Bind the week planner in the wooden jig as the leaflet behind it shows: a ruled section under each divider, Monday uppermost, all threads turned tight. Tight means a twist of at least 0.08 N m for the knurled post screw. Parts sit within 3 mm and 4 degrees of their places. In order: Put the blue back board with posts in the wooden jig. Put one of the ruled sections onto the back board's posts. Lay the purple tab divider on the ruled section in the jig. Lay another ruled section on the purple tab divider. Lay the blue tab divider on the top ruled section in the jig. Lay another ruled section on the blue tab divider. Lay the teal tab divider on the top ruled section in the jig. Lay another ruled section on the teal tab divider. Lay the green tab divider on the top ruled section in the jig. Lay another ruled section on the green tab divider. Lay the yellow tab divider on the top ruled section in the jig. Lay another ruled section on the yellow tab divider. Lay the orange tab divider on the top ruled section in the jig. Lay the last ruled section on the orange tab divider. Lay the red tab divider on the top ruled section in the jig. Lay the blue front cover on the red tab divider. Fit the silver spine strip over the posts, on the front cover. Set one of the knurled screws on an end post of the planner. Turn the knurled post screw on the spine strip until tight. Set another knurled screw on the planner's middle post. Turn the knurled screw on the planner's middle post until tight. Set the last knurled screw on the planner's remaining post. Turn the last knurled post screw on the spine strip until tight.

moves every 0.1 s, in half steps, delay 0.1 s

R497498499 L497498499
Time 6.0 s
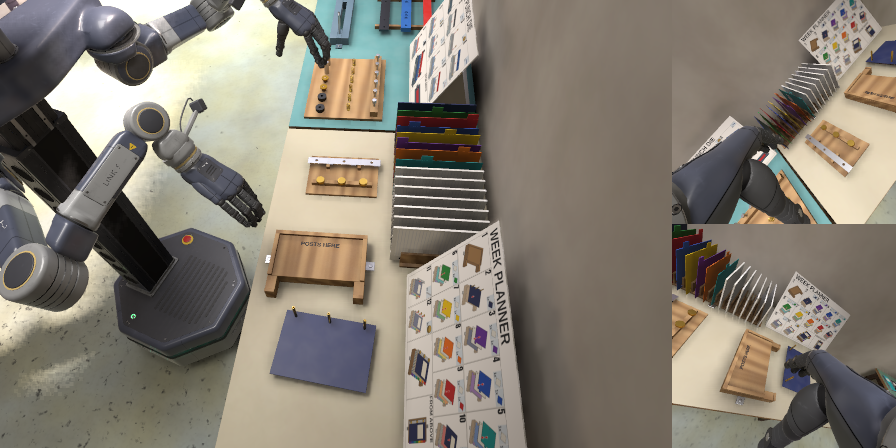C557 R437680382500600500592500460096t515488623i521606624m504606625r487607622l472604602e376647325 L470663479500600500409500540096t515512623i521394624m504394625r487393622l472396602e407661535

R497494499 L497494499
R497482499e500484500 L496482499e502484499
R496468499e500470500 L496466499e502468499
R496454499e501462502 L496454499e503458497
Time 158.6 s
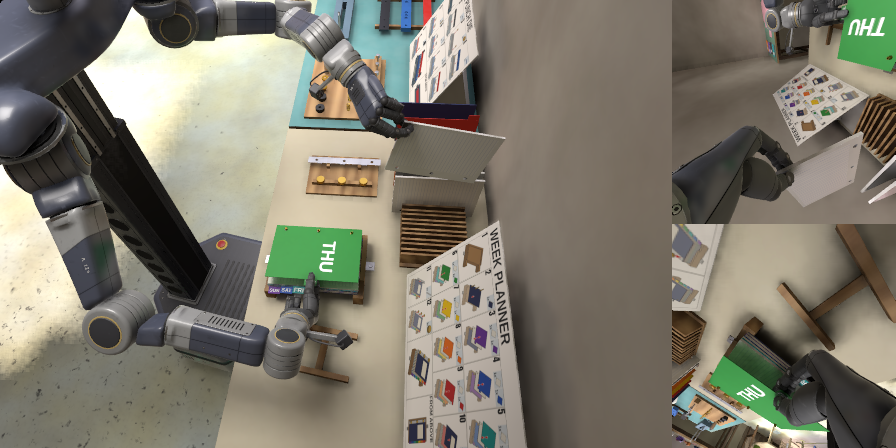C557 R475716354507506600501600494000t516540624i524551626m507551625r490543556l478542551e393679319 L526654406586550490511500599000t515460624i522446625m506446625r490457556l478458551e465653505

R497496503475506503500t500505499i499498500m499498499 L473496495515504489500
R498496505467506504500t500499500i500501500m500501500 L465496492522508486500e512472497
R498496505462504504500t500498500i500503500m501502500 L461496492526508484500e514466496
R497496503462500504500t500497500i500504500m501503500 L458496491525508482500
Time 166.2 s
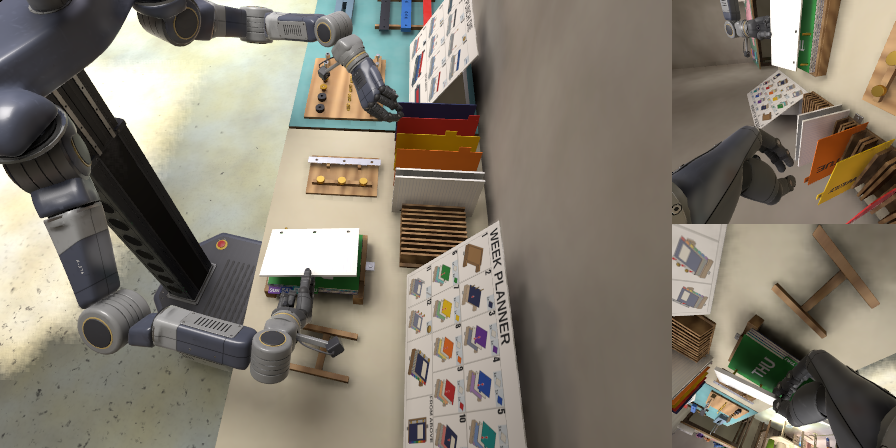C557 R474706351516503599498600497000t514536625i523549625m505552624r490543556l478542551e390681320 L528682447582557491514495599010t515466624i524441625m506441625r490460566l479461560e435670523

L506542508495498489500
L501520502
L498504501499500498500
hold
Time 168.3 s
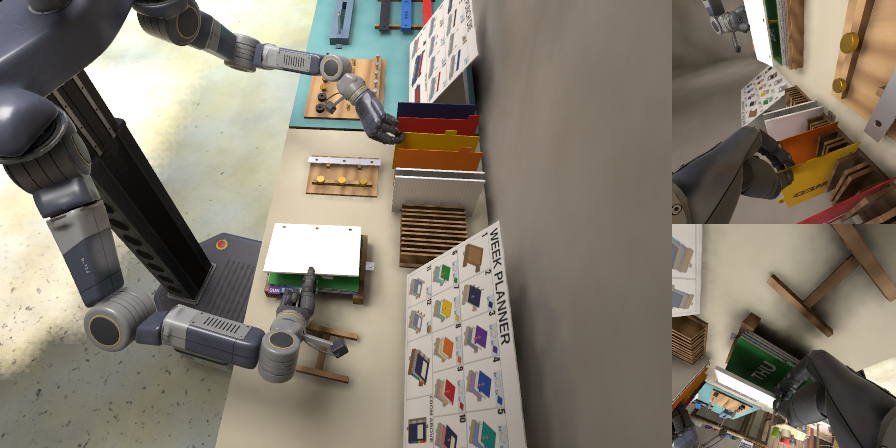C557 R475711354517498598491600504000t514536625i523549625m505551624r490543556l478542551e391682321 L531702449586550490511499599000t515458624i524447625m507447625r490460563l479461557e425683516

R496500500500506500500 L498402501i497514494r500500497l500500498e536456530
R496502502500506500500 L498390501r500500497l500500498e539450528
L497390499e539448524
R497502499 L497390499r500499497l500499498e542444520
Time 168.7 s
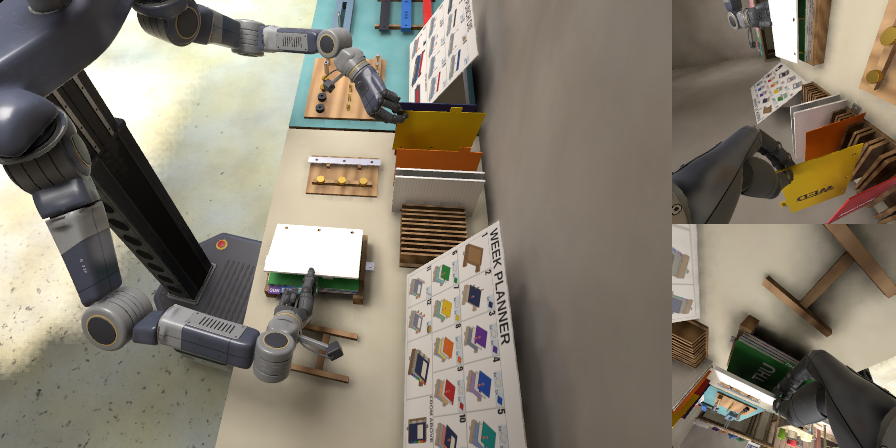C557 R475712354522498598492600504000t514536625i523549625m505551624r490543556l478542551e389684322 L531683449586550491511499599000t515458624i525448625m507447625r490460560l479460554e431674522

R499502498500496500500 L497396499e541444517
R500504500 L498420501e530454513
R498504501 L497448499m498513493r500499499l500499499
R496502502500498500500 L498476501
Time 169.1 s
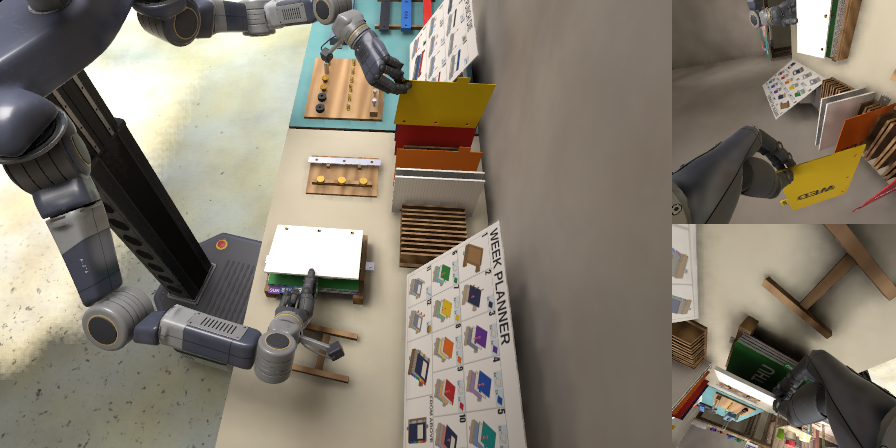C557 R475713354521498598491600504000t514536625i523549625m505551624r490543556l478542551e390683322 L531662449586551491511499599000t515458624i525448625m507447625r490459557l478459552e439663526

R498500501 L498492501
Lt504474487r499499499
hold
R498498501499500498500 L497498499
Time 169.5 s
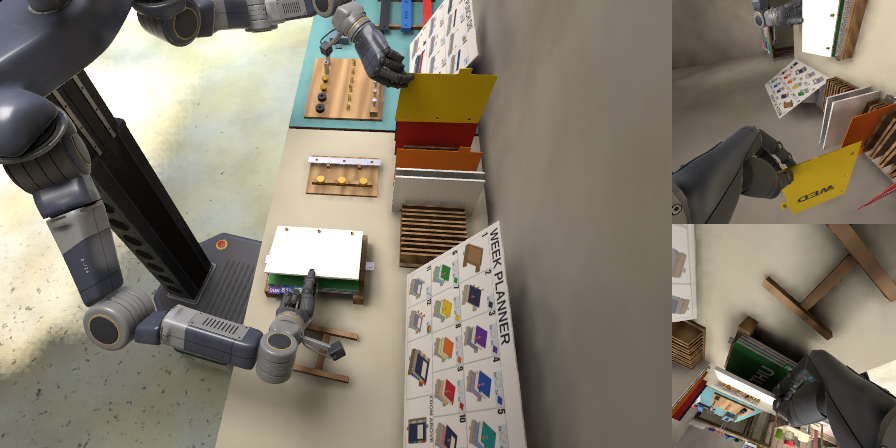C557 R475713354520498598491600504000t514536625i523549625m505552624r490543556l478542551e390683322 L531659449586550491511499599000t515458624i525448625m501448625r490458556l478458551e440661527

R498500501494498496500 L492498493504502498500i495514493m504513493
R498502501485494496500 L484496485507504497500
R499502503476490496500 L475494474515506493500
R500504504469488495500t503520493i499498499m500495497 L465492461520510491500
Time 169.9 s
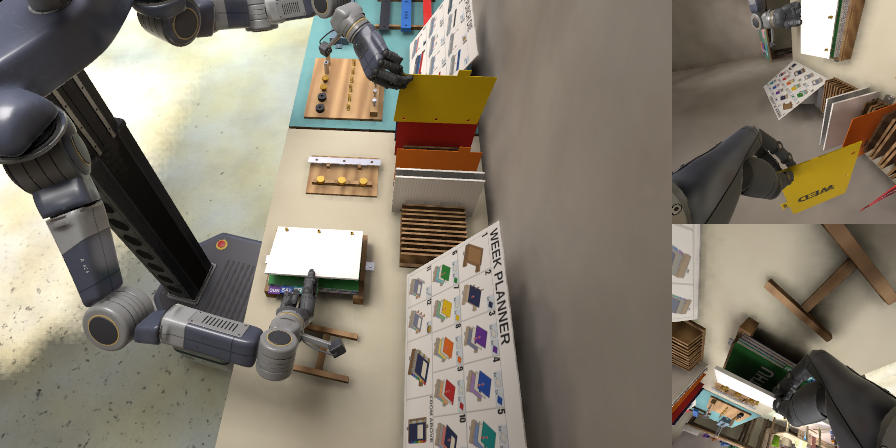C557 R475714354518503598493600498000t514536625i523549625m505551624r490543556l478542551e390682322 L530658448586550491513497599000t515459624i525448625m501448625r490458556l478458551e441661527

R500502504465490496500t501507498i500499500m500498499 L459492455522510490500
R500500504464494499500t500499500i500501500m500501500 L459492453523510492500
R501500506463496501500t500497500i500501500m500502500 L457492454524510491500t503473487i494515493m503513492r500499500
R501500506462498504500t500496500i500505501m500503500e512478483 L457492454524512489500e537460490
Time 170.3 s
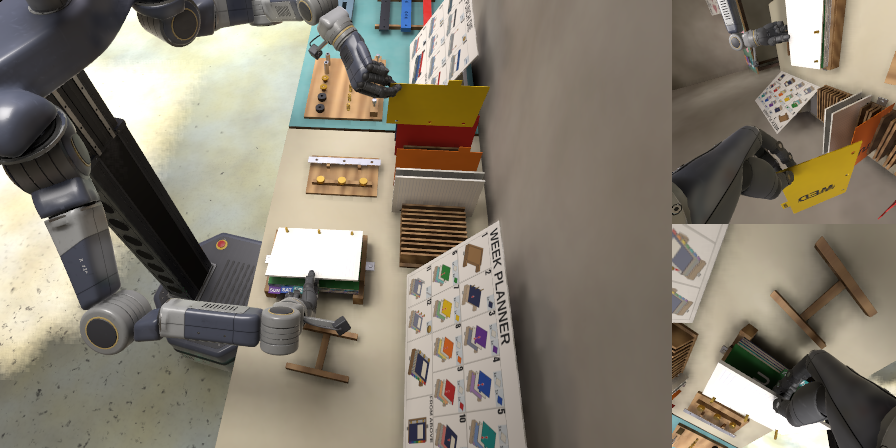C557 R475716354512527596496596473002t514535625i524551626m506553625r490543556l478542551e391680319 L522657438589545492519480596000t515459624i526448625m501448625r490458556l478458551e445656526

R499500503464500503500t500496500m500504500 L457492454522512490500t502473487m501512493
R496502495469500503500t501497499i501512500m500505500r500498503l500499501 L457492454523510492500m497508496
R495504485479500503500t501500500i501513500r500497504l501498505 L459490453524510491500
R495502474489500501500t501502500i500511497m501503501r500498506 L459490453524512489500i496515493m498511494
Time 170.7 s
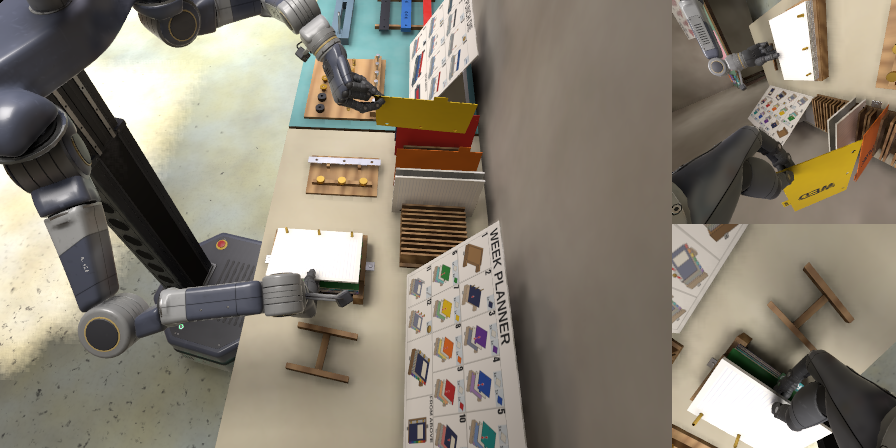C557 R475717354510551585494586449011t514530625i523555627m506557624r490542557l478541552e394676316 L513655428591540492524462589000t515458624i524448625m507448625r490457556l478458551e453647523

R494490463498502501500t500494500i500511499m501512501l500499503 L458492451524512489500
R498470461502504499500t500494500i500506500l500500502 L457492454524510491500
R508438479502508499500m500507500r500500502l500500502e509472481 L457492454524510491500t504474488i499514494m500512493
R515410500502512499500r500500502e521462479 L457492454523510492500
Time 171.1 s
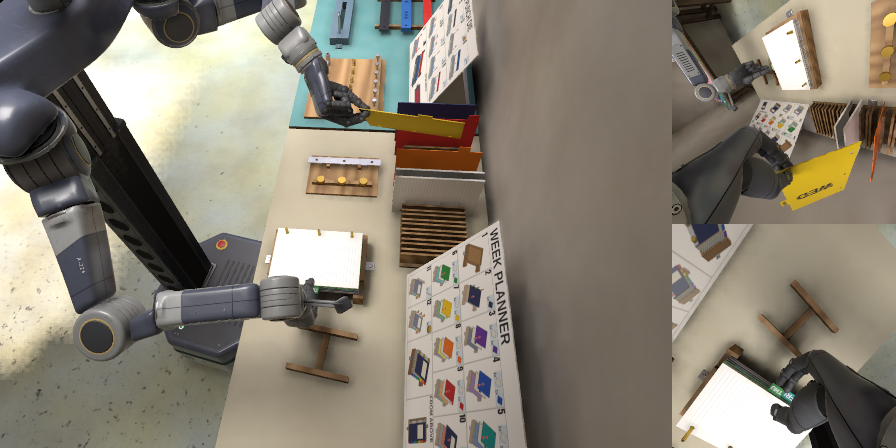C557 R475715347511555583493584446026t515527625i524569625m506567625r490540563l478539556e393674314 L505653418593535492528444578000t513458624i520448625m505447625r490457556l478458551e464638514

R521398517502514499500r500500502l500500502 L459492455522510490500
R524396524502516499500r500500502 L459492455524512489500
R526396528502516499500 L458492456524512491500
R528398531502516499500l501500501e548452494 L458490456523510492500e524450423
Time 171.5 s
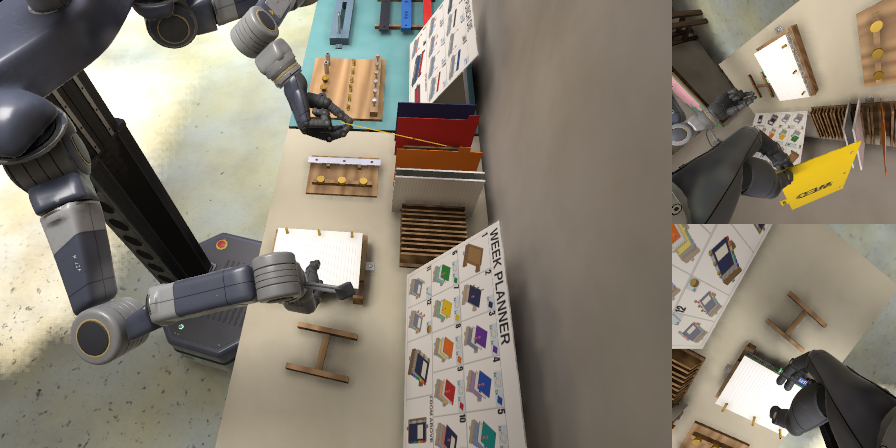C557 R480694348520554582488584447029t515525625i524569625m506569625r490540565l478539559e399666311 L496652407595529489529429564000t514458624i521448625m507448625r490457556l478458551e472628500

R528398533502518499500e549448497 L460492457522510490500
R529400535502518499500e548436495 L462492460520510491500
R529402539502516499500e544428495 L471494471515506493500
R532402540504516498500e548428504 L482496484509504496500
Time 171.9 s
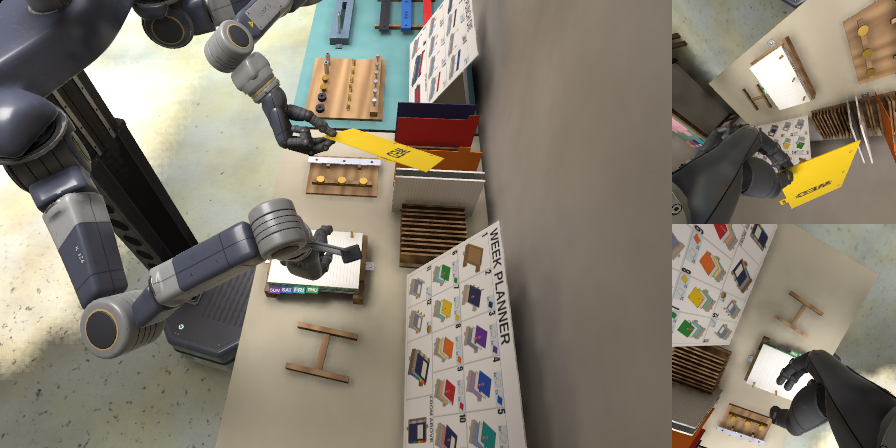C557 R487672355531553579481585450029t515525625i524569625m506569625r490540566l479539560e409655310 L488650397596525487528418549000t514458624i521448625m507448625r490457556l478458551e476618484

R533404544504516498500e551436516
R535408548502516499500e551428520
R535418552502514499500e545420521 L499500503500500500500
R532434551502512499500
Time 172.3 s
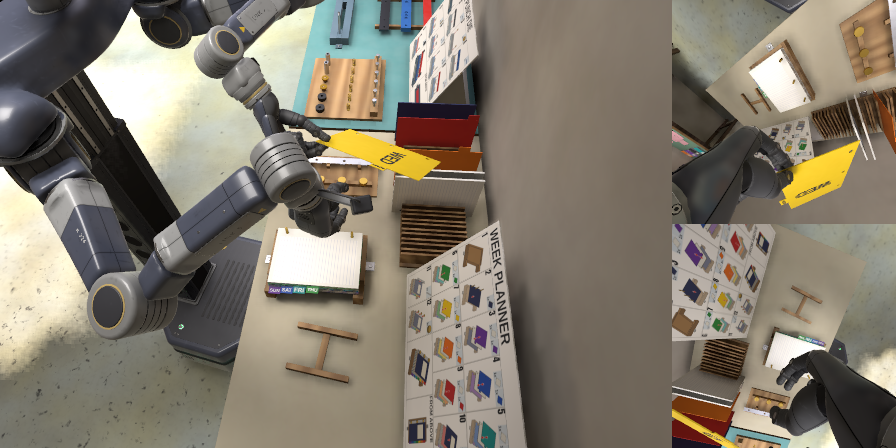C557 R495651364540552575475585454029t515525625i524569625m506569625r490540566l479539560e419639312 L486649395596524486527415545000t514458624i521448625m507448625r490457556l478458551e477616479

R520460535502508499500
R509484516
R502496504
hold
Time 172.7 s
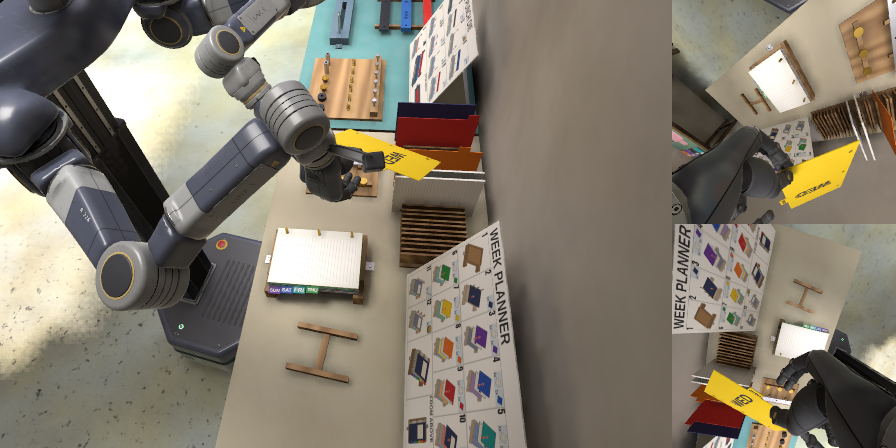C557 R500642371545552573473586456029t515525625i524569625m506569625r490540566l479539560e425630316 L486649395596524486528415545000t514458624i521448625m507448625r490457556l478458551e477616479

hold
hold
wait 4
L499500503
hold
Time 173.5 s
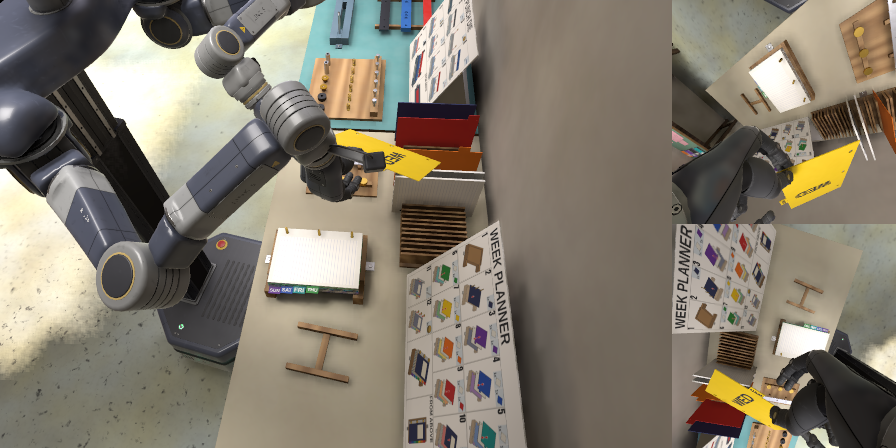C557 R500642371545551573473586457029t515525625i524569625m506569625r490540566l479539560e425630316 L486649395596524486528415545000t514458624i521448625m507448625r490457556l478458551e477616479

hold
hold
R502502510
R508508518499498498500t500505500i500496500m500496500
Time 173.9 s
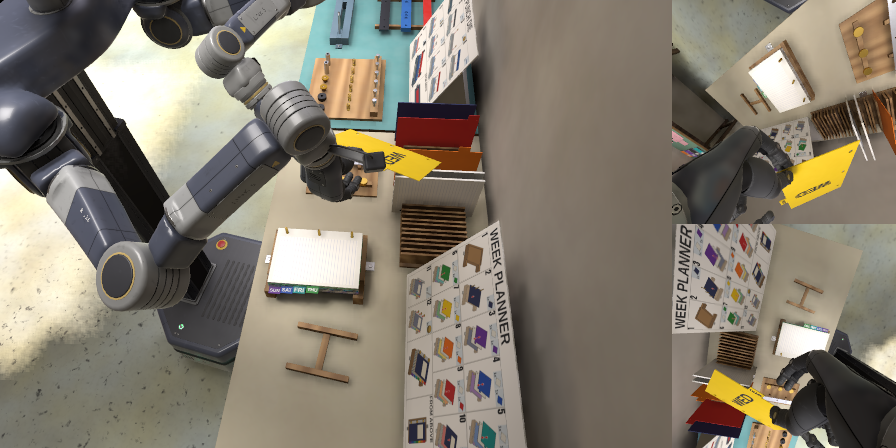C557 R501642371545551573473586457029t515525625i524569625m506569625r490540566l479539560e425630316 L486650395596524486528415545000t514458624i521448625m507448625r490457556l478458551e477616479

R514516526t500506500i500495500m500495500
R518520534499498498500t500506500i500495500m500495500
R518520534t500502500i500499500m500499500
R514516526t501506498i500497499m500497499r500500499l500500499
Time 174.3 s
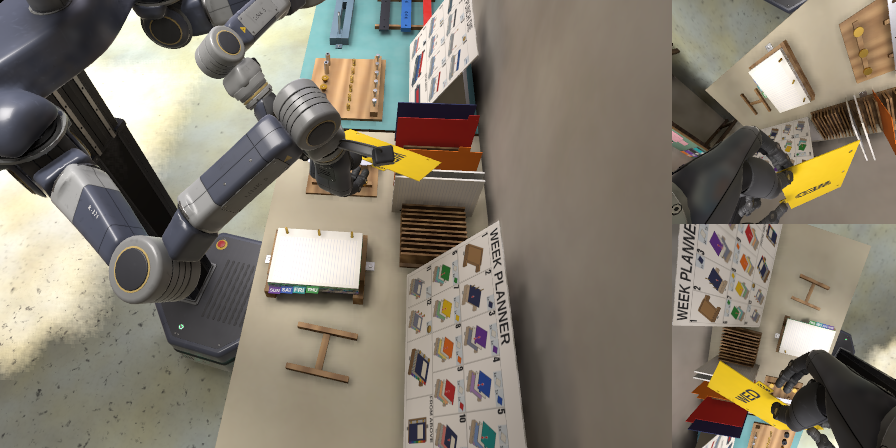C557 R504646377544551574475586456018t515531625i524564625m506564625r490540566l479539560e428631319 L486650395596524486528415545000t514458624i521448625m507448625r490457556l478458551e477616479

R508510518t500504500i500496500m500496500r500500501l500499500
R502506510t500504500i500496500m500495500
Ri500496500m500496500r500500501
Rt500504500i500495500m500495500
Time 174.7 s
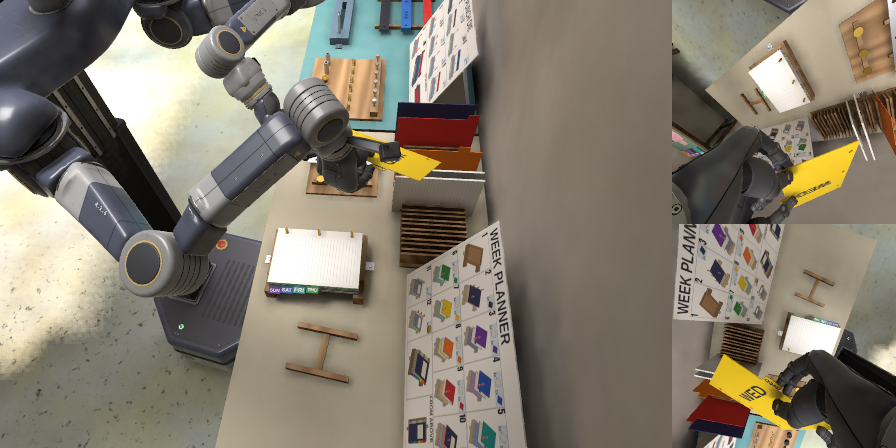C557 R506648380544551574475586456010t515535624i524560625m506560625r490540567l479539560e431632322 L486650395596524486528415545000t514458624i521448625m507448625r490457556l478458551e477616479

Rt500504500m500495500l500501500
Rt500504500i500495500m500495500
Rt500504500i500495500m500495500
Rt500504500i500495500m500496500
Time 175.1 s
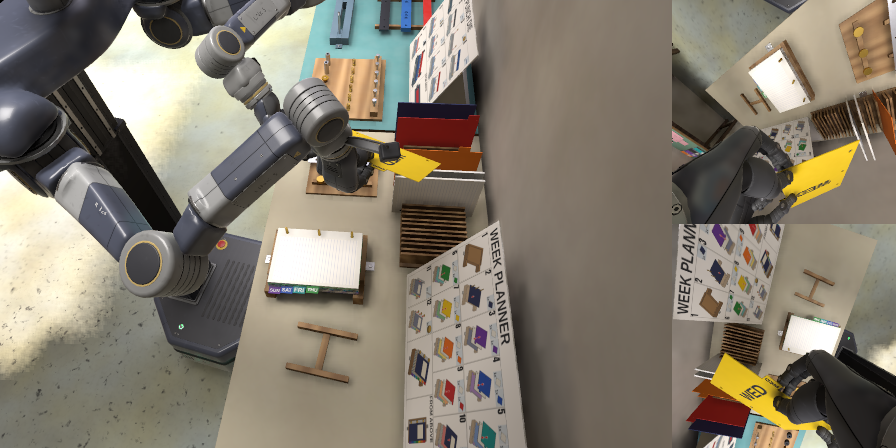C557 R506648380544551574475586456000t515539625i524555625m506554625r490540567l479539560e430632322 L486650395596524486528415545000t514458624i521448625m507448625r490457556l478458551e477616479

Rt500507497i499498498m500497498r500500499l500500499 Lt502474488
Rt501515494i498495497m499494496r500500497l500500497 L496498502t501480491i499511495m498509495
Rt502521490i498492496m499491494l501500497 Lt500493498i500504499m499503499
Rt502519492r500500497 L492496502t500501500i500499500m500499500
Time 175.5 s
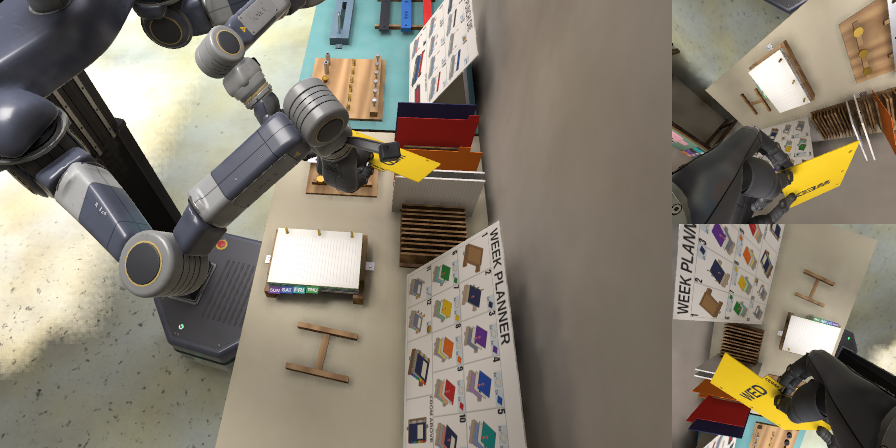C557 R506648380544551574475586456000t515541624i523553625m506553625r490540565l478539558e430632322 L486650395596524486528415545000t514459624i521447625m506447625r490457556l478458551e477616479

R497498497r500500497l501501498 L479494503t500502500i500498500m501498500
R496500486r500500497l500500498 L466492507t500503500i500497500m501497500
R489506461502498499500r500500497l500500498e478506477 L461488511496498502500t501503500i500496500m501496500
R479514435504496498500r500500497l500500498e463516462 L470488512491496504500t501506500i500494500m500494500r500502503l501502502
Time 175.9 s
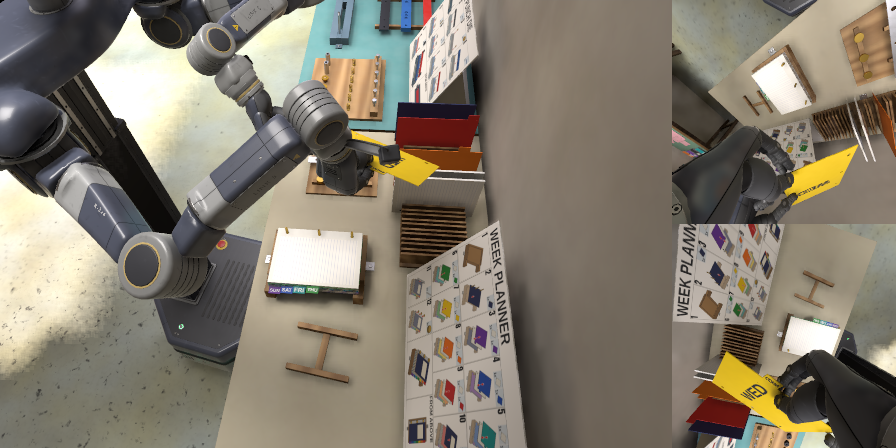C557 R506648378544551574475586456000t515542624i524553625m507553625r490540561l479540555e430633321 L481648396596524486528415545002t514462624i521445626m507444625r490457556l478458551e477615478

R469526418508492498500e449536455 L501494513482492508500i501495500m499495500r500501503l501503503
R460540413512488497500r500501497l500501498e440548455 L534504517474488510500r500502507l500502506
R455554417514484496500 L554510521470486512500t500502500i502498500r500500504
R450562429516480497500 L558516522468486512500t501500500i501500500m500501500r500500504l501500503
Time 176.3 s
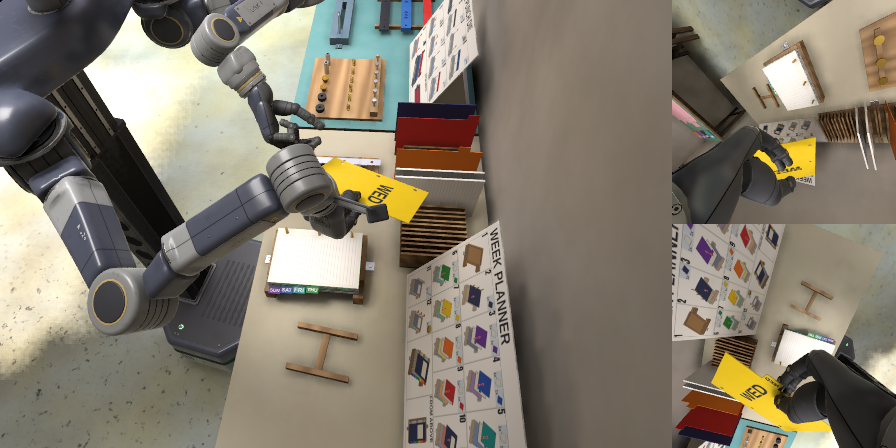C557 R499655360540545580479589460000t515542624i524553625m507553625r490541558l479541553e419639312 L484648399595528489529425560013t515467624i522439625m507439625r490459562l478461556e476619484

R446570441518478496500r499501499l500501499 L558520522466486513500m500501500r500500502l501500502
R445578448520478495500 L558524522468486512500r500500502
R446586459520478495500 L558530522468486512500i501500500l500500502
R446592470520478495500r500502499l500500499e450560506 L560534521468486512500r500501501l500500501
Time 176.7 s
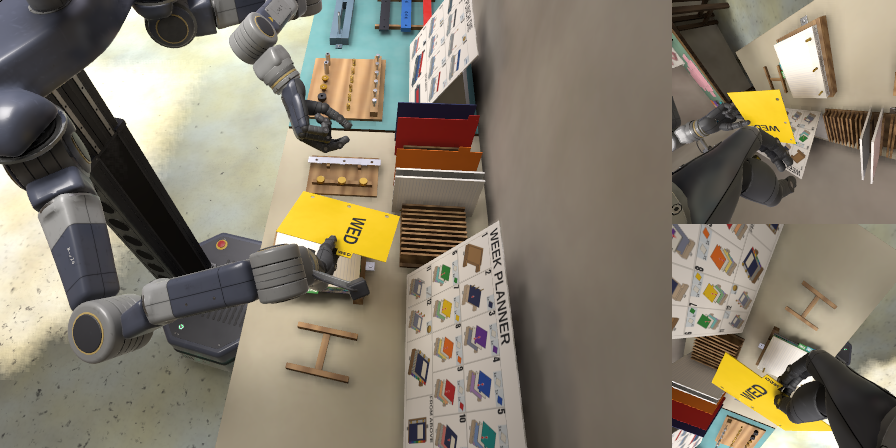C557 R487671348527531591488595471000t515542624i524553625m507553625r490542557l478542552e404655307 L497653404593535492528445579012t515467624i523439625m507440625r490459565l479461559e473633498

R450596483520480495500e457554511 L561538523468486512500r500501501e463570544
R455598494518482496500 L561544523467486511500t499500500e459570536
R465596510514484496500 L558550522466486511500
R475592522510488498500 L558558522466486513500
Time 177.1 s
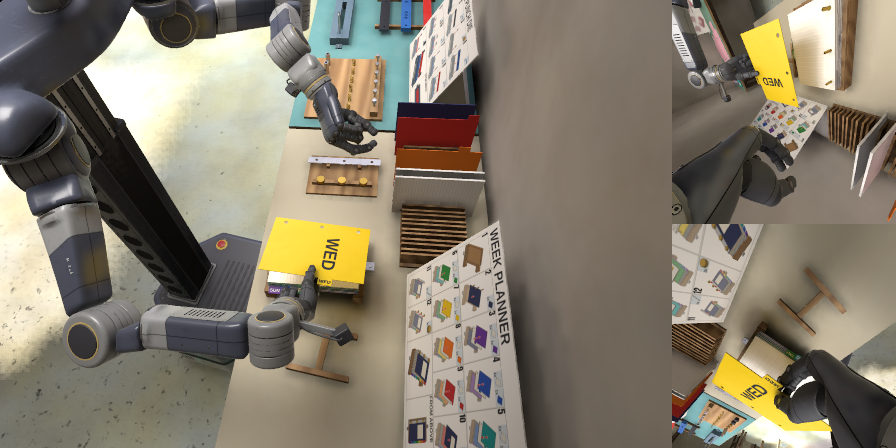C557 R477692345514517598495599484000t515542624i524553625m507553625r490543556l478542551e394668310 L511663408590542492523469592012t515467624i524439625m507440625r490460566l479461560e465649508

R487574528504492500500 L557568522468486512500
R494554525500496500500 L554578521472486511500
R498532514 L545584517477490508500
R498514505500500500500 L532584512481492507500
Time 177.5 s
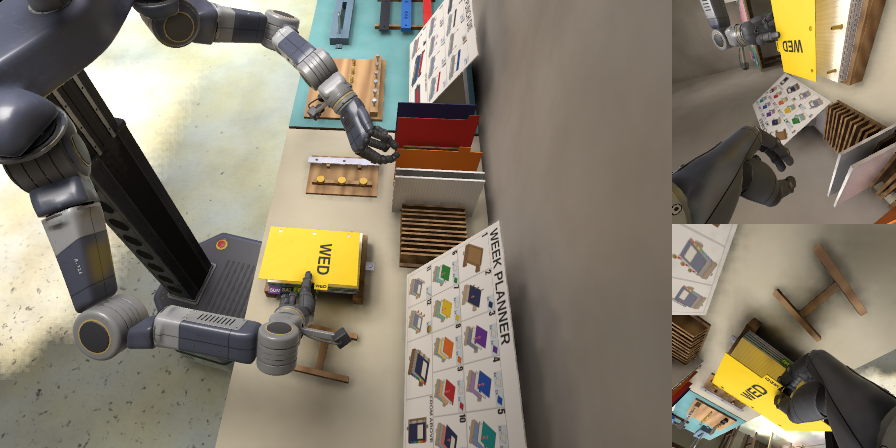C557 R474707350510513599496599487000t515542624i524553625m507553625r490543556l478542551e392676315 L523679412587549491514492599012t515467624i524439625m507440625r490460566l479461560e454665511

L517566508488496503500
R498498501 L506542504495498503500
L501520502
hold
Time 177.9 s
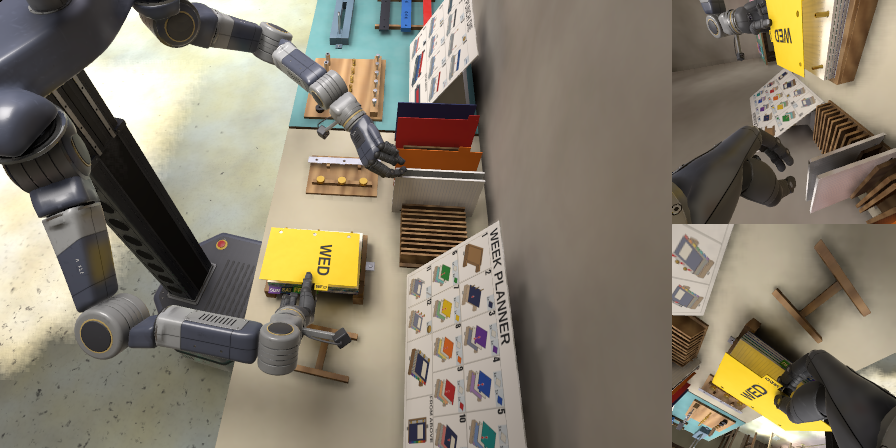C557 R474708350509513599496599487000t515542624i524553625m507553625r490543556l478542551e392677316 L527692414586550490511500599012t515467624i524439625m507440625r490460566l479461560e448673510

hold
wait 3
R501502513498500496500 L498512501
R503504525496500495500 L498528501
R503504530495498494500 L498540501
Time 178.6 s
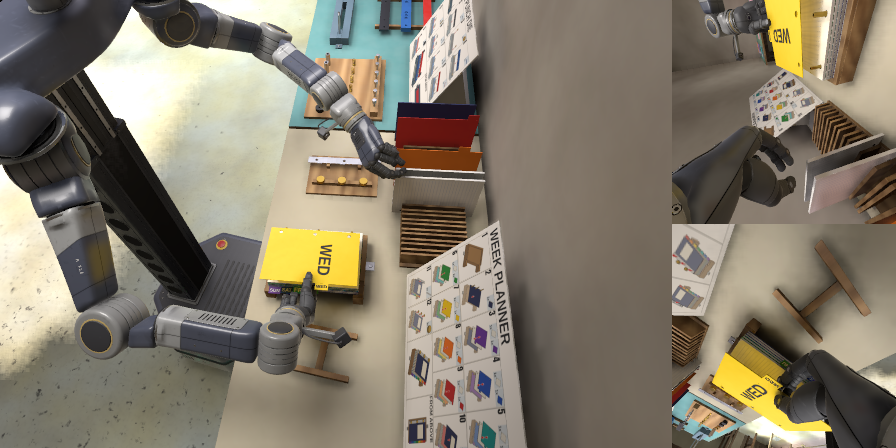C557 R475708351510513599497599487000t515542624i524553625m507553625r490543556l478542551e392677316 L527693414586550490511500599012t515467624i524439625m507440625r490460566l479461560e448674510

R502504528495498494500e499504503 L498544501
R501508517 L496542502
R498510505 L496534502t500496500i500505500m500504500
R498510501 L498518501m500505500
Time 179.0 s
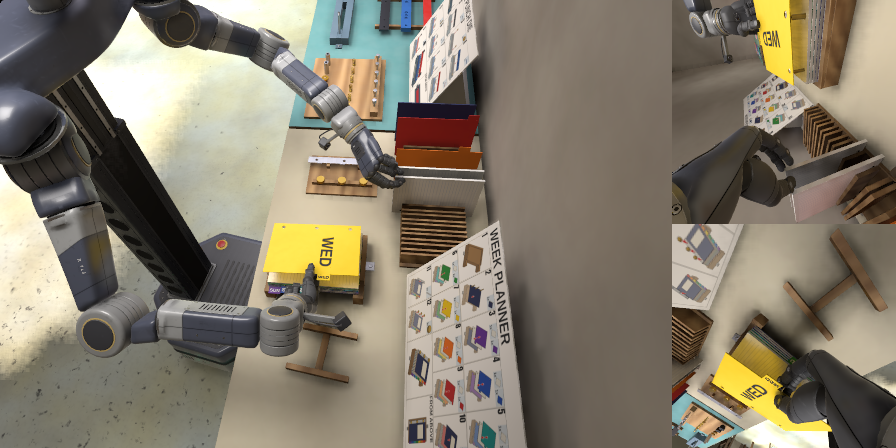C557 R475710356509516598501599484000t515542624i524553625m507553625r490543556l478542551e391678317 L527702414586551490511500599012t515467624i524439625m507440625r490460566l479461560e445677509

R498510501 L498506501t500496500i500506500m500505500
R498508501500502500500 Lt500496500i500506500m500505500
R496504500500504500500 Lt500496500i499506500m500505500
R496502500500506500500 L498496501t501494498i499503498m499502498
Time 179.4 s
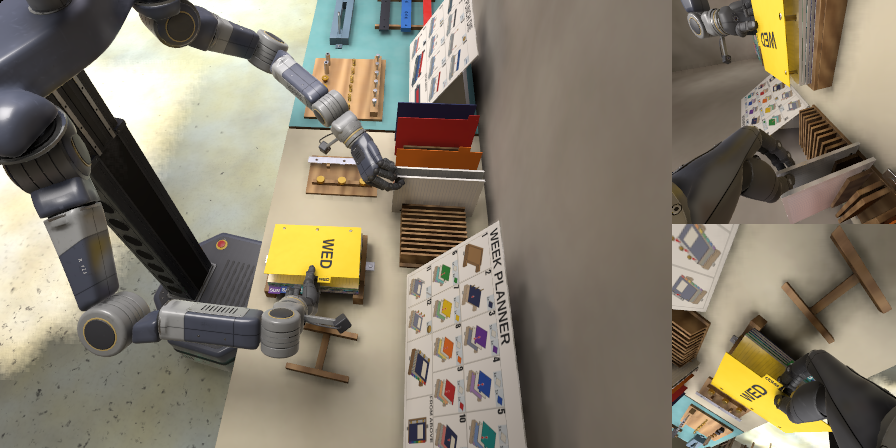C557 R475712356510516598501599484000t515542624i524553625m507553625r490543556l478542551e391679318 L527705414586550490511500599003t515463624i524445626m507445626r490460566l479461560e444678508

R498502501500506500500 L498488501t502483493i498507496m499506496r500500498l500499498
R498500501500506500500 L500464500t504473488i497511494m499510494r500500497l501500497
R496500502 L498438501t504474488i496513494m499512494r500500497l501499497
R496502502 L498412501t503474488i496514494m499513493r500500497l501499497
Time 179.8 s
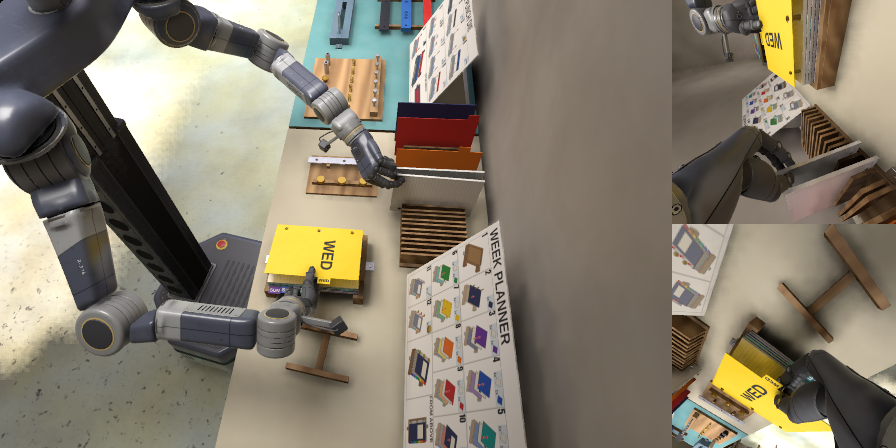C557 R475713356514516598500599484000t515542624i524553625m507553625r490543556l478542551e389680319 L527702414586551490511500599000t515461624i524446625m507446625r490460564l479461558e445677509

R498502501500496500500 L498394501r500500497
R500504500t503519492i497491496 L498386501r500500497l500500498
R500504500499496498500 L497386499m496513493r500499497l500500498
R498502501 L498386501
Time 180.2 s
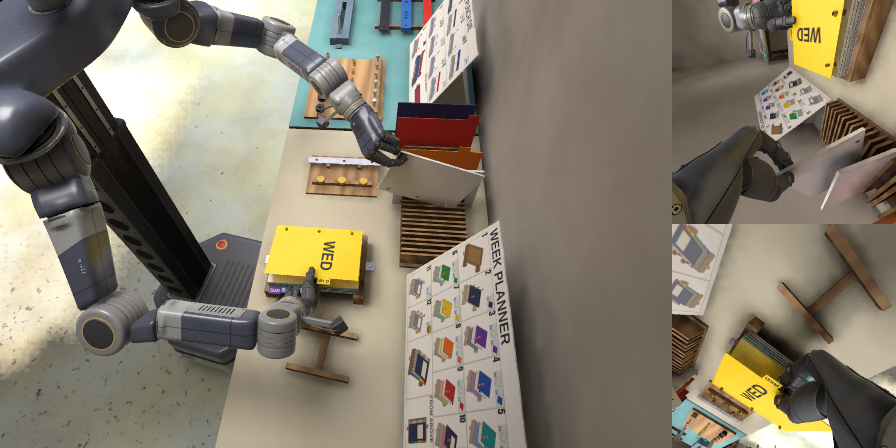C557 R475713356513516598500599484000t515542624i524553625m507553625r490543556l478542551e390680319 L527681414586551490512500599000t515461624i523447625m509446625r490460560l479460555e452668511

L498388501r500499497l500499498e540432501
L496408502e531440501
L496434500e522458499
L497466499m497514492r500499499l500499499
